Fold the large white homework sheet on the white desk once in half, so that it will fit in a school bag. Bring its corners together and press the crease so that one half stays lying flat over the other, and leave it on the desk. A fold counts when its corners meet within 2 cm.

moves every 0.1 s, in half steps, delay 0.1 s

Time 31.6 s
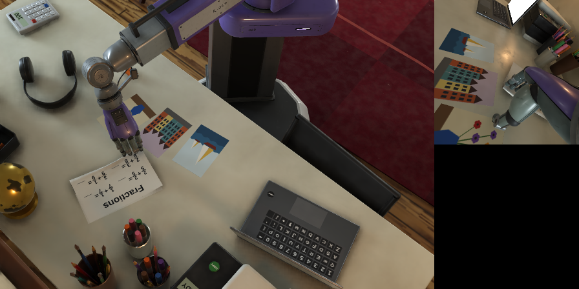C559 R452806439501599516548513413070t515505622i521590623m504590623r488590619l472591604e455748468

R500530500
R500522500
R499516502
R499514502
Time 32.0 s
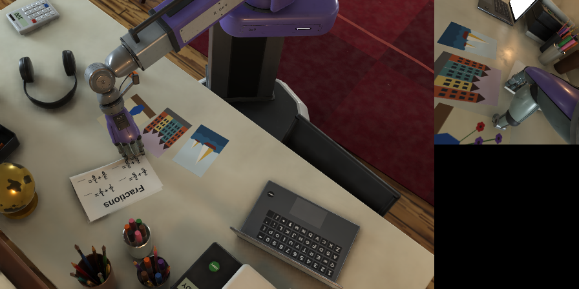C559 R453811439502599515548512413070t515505622i521590623m504589622r488590619l472591604e455753468

Rm500502502
hold
Rm499503503
hold
R499510502
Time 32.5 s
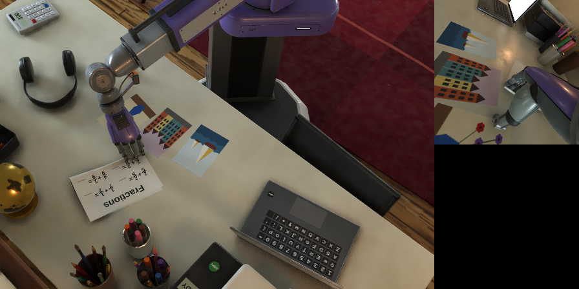C559 R453811439502599513548511413069t515505622i521590623m504588622r488590619l472591604e455753469

R499492502m499504502
R499468502
R498440504501500503500
R496424507495500504500m500499499
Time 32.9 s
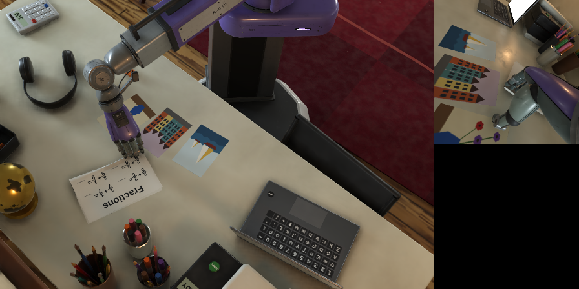C559 R452807439501599515548513413071t515505622i521590623m503592624r488590619l472591604e455750469

R497420510494500503500m501498499
R498420508492498503500
R498422508491498504500
R496428507491500504500
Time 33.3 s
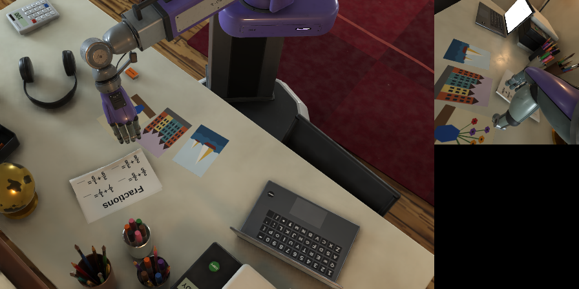C559 R452790441498600509548509413070t515505622i521590623m504590623r488590619l472591604e456737473

R498454504495500502500
R499482502
hold
hold
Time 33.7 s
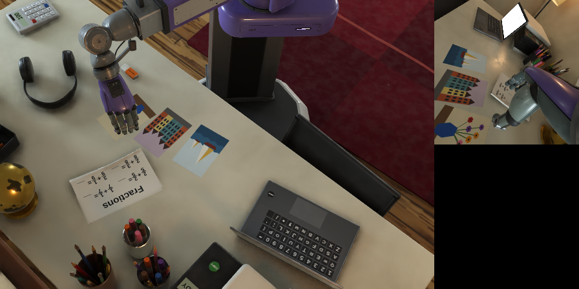C559 R451782442497600506548507413070t515505622i521590623m504590623r488590619l472591604e457729475

R501538498505500498500
R502576496512500495500
R502592496514502494500
R501586498513502496500
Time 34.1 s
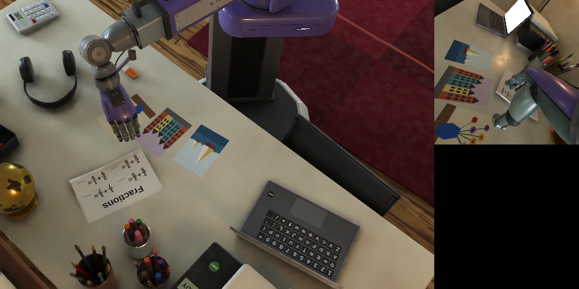C559 R451792441499599512548510413070t515505622i521590623m504590623r488590619l472591604e456735473

R501566498
R501544498
R502532501500500500500
R502528501
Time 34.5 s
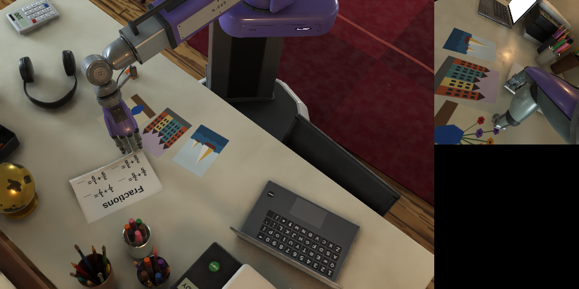C559 R451806441501599516548514413070t515505622i521590623m504590623r488590619l472591604e454747470

R501522498
R501520498
R503520499
R503514499
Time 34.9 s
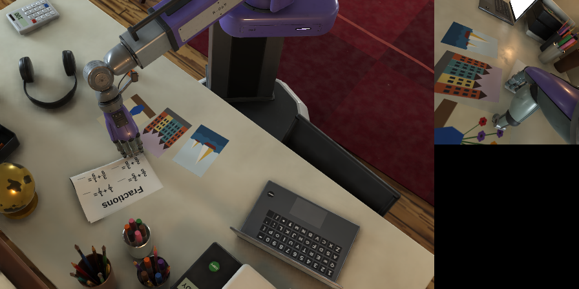C559 R452811441501599516548513413070t515505622i521590623m504590623r488590619l472591604e454752470

R500494500
R496472500
R477462488
R457466478
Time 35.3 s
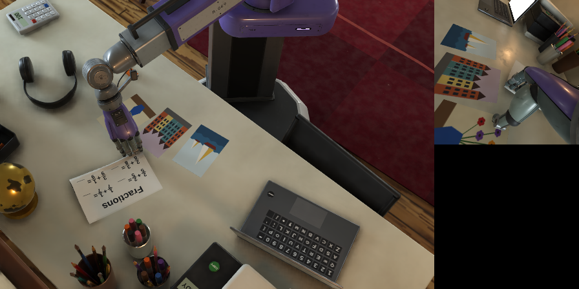C559 R451807440501599516548513413070t515505622i521590623m504590623r488590619l472591604e454750470

R452482475
R463498481
R479502489
hold
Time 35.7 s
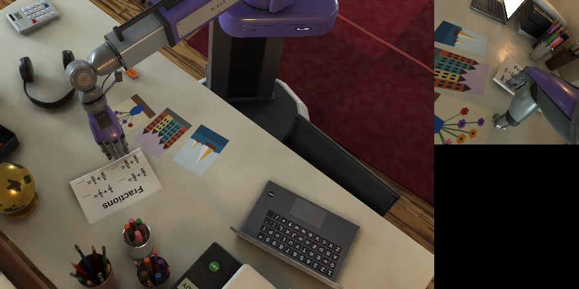C559 R442805436502599516548514413070t515505622i521590623m504590623r488590619l472591604e445747465

hold
R502498501
R502500501
R501508498
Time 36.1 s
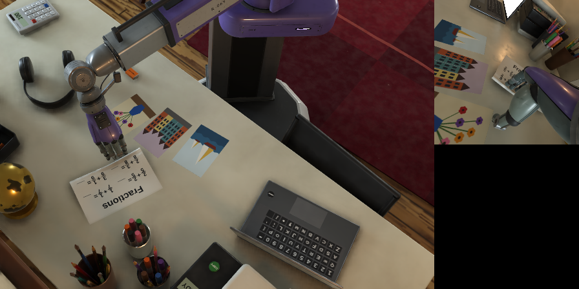C559 R442805436501599516548514413070t515505622i521590623m504590623r488590619l472591604e444747464

R502518496
R502524496
R501524498
R501522498
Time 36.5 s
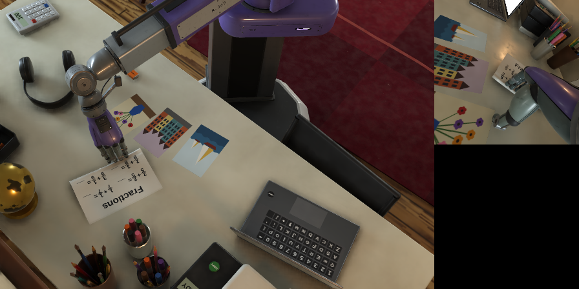C559 R442809435501599516548514413070t515505622i521590623m504590623r488590619l472591604e445750464

R504522497
R504518497
hold
R501496503
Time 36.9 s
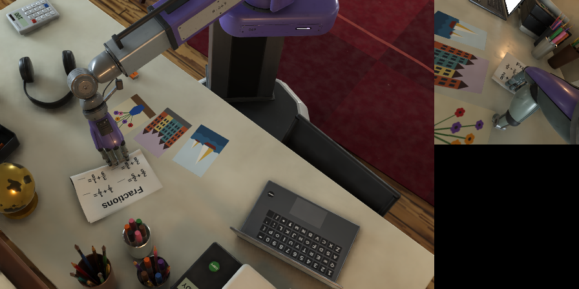C559 R442811434502599515548512413069t515505622i521590623m504587622r488590619l472591604e445753464

R496478503m499504501
R478468491
R459472479m500501500
R454492476
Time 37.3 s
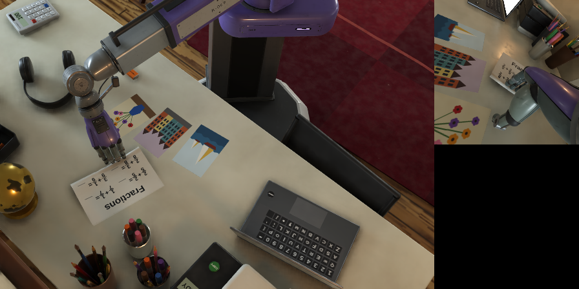C559 R439807433501599516548513413071t515505622i521590623m504591623r488590619l472591604e443750463

R459508479m500499500
R477516488m500499500
R493520496
R503522499
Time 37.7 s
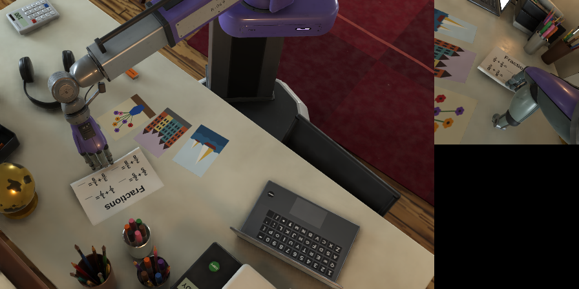C559 R432809430502599517548514413070t515505622i521590623m504590623r488590619l472591604e435751458

R504522497
R504518497
R502514501
R499496502m500503501
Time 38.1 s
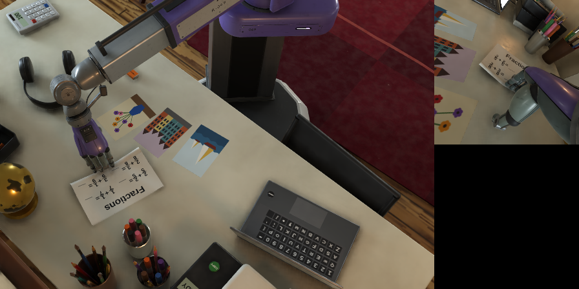C559 R432811429502599515548512413069t515505622i521590623m504587622r488590619l472591604e435753458

R495478502m500504502
R478468491
R461472480m500501500
R456490477m500499500
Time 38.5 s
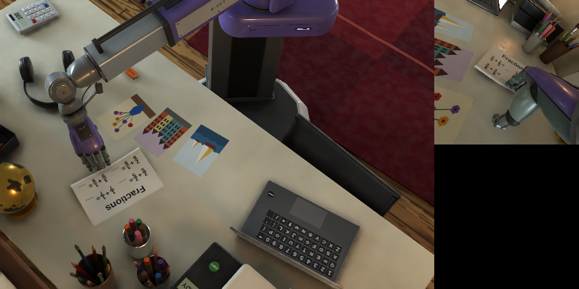C559 R429807428501599516548513413071t515505622i521590623m504591623r488590619l472591604e433750457

R459506479
R477518488m500499500
R493522496
R501522498
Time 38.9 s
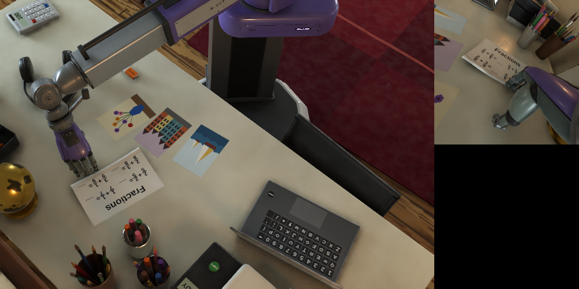C559 R422809424502599517548514413070t515505622i521590623m504590623r488590619l472591604e425751453

R504522497
R504518497
R502514501
R501496503m500504501
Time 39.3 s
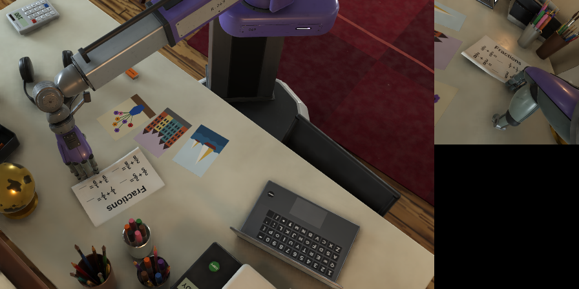C559 R422811424501599515548512413068t515505622i521590623m504587622r488590619l472591604e425754452

R497478501
R480468492
R460472482
R454490476m500499500
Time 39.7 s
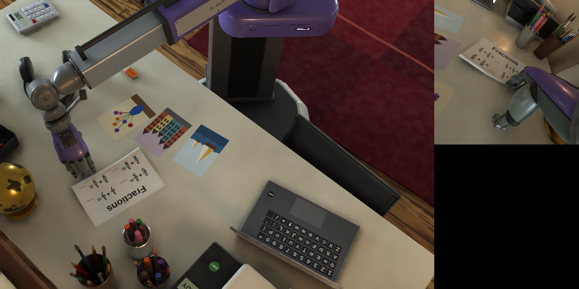C559 R419807423501599516548513413070t515505622i521590623m504591623r488590619l472591604e424751452

R459508479
R477516488
R494520495
R504522497
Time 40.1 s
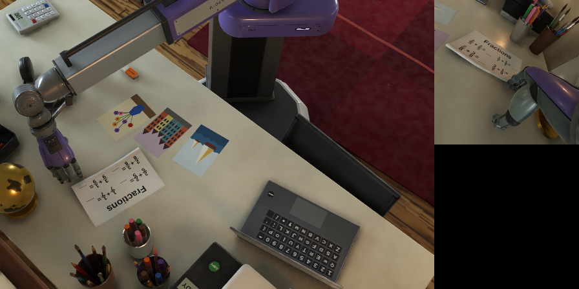C559 R412809419502599517548514413070t515505622i521590623m504590623r488590619l472591604e415751447

R504522497
R503516499
Rm500502501
R501496503m500503501
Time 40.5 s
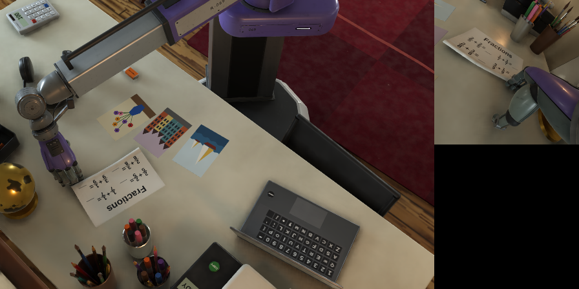C559 R412811418501599515548512413069t515505622i521590623m504588622r488590619l472591604e415754447

R500474504m500504502
R502458505m500503501
R505456507m500501500
R506474505m500499499
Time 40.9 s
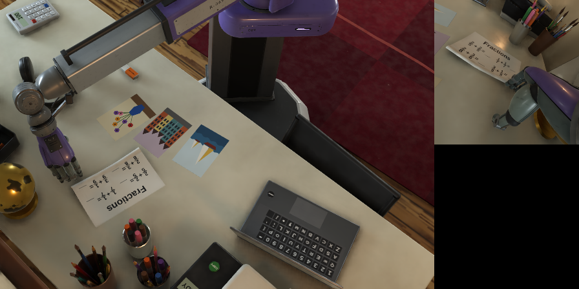C559 R412805419501599516548513413071t515505622i521590623m504592623r488590619l472591604e416750448

hold
Rm500499500
R500498500
R505498503
R536498518500498500500
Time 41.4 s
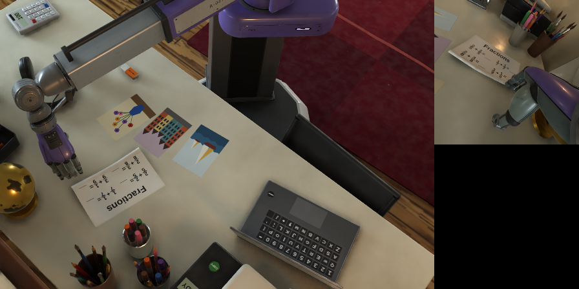C559 R413803420501599516548514413070t515505622i521590623m504590623r488590619l472591604e416747448

R567498535500494500500
R583496545500490500500
R583496545500490500500
R583496545500490500500
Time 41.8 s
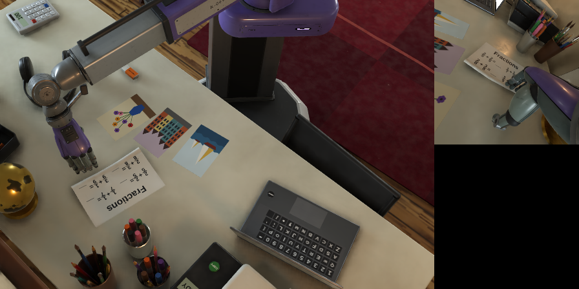C559 R424803426500599516551514415070t515505622i521590623m504590623r488590619l472591604e427747453

R583498545500492500500
R580502546
R574506548501498498500
R551512536
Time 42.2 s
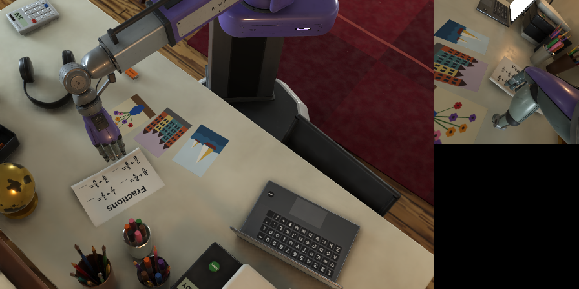C559 R442803435499599516556514418070t515505622i521590623m504590623r488590619l472591604e444746462

R527520521
R510526507
R504528502
R500526500
